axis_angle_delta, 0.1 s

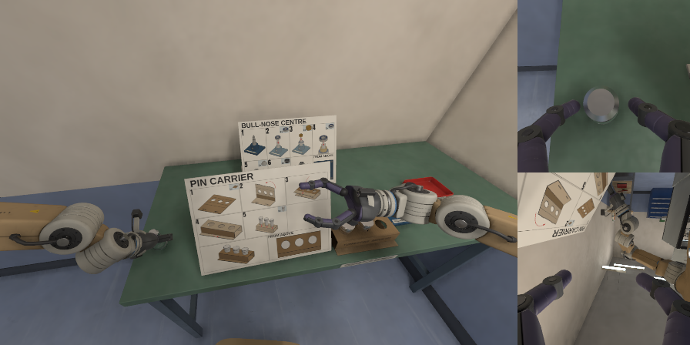R 382 -93 282, 0 100 0, -100 0 0, 74, tips 0 -45 146, 0 46 146. L 398 352 47, 56 12 -82, 22 -98 0, 55, tips 0 37 146, 0 -35 146. Base. Head 3 41. Camera 101 4 610, 75 4 -66, 5 -100 0

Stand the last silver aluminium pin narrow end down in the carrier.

right position: 0.0 0.0 0.0; gripper: 7.5; thumb: 0.0 0.0 0.0; index: 0.0 0.1 0.0
left position: 0.0 0.0 0.0; gripper: 5.4; thumb: 0.0 -0.2 0.0; index: 0.0 0.2 0.0
